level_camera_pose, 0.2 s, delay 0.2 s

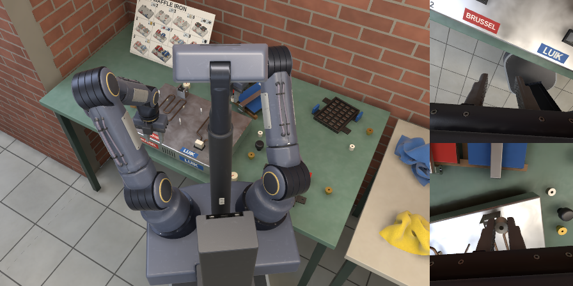R 60 1122 1106, 0 100 1, 77 1 -63, 18. L -236 1109 886, 0 100 0, 98 0 -22, 42. Base. Camera 2096, -1 79 61, 100 1 0
R515781527500600501577501437018 L441777471500600500598500478042 B500500500

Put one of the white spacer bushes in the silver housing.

R488775519500600500574500433000
